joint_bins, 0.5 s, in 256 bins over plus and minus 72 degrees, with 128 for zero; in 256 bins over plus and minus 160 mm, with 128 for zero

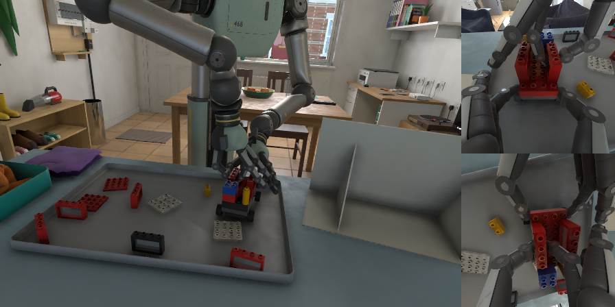R joints 73 58 -99 110 -62 -17 95, 464 -269 78, 11 9 -99, 73 66 15, 0, tips 0 -6 142, 23 90 140, 0 7 146, -23 84 143. L joints 17 11 -76 89 16 -26 108, 450 -214 49, 60 -67 -43, -76 -64 -7, 58, tips 0 40 145, 23 -82 144, 0 -37 147, -23 -84 143. Torso joints 789. Base. Camera 984 -638 410, -76 52 -38, 54 84 6

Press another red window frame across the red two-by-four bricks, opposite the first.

129 129 129 130 126 128 130 0 128 128 128 128 128 128 128 128 128 128 128 128 128 128 128 128 128 128 128 88 128 128 128 128 128 128 128 128 128 128 128 128 128 128 128 128
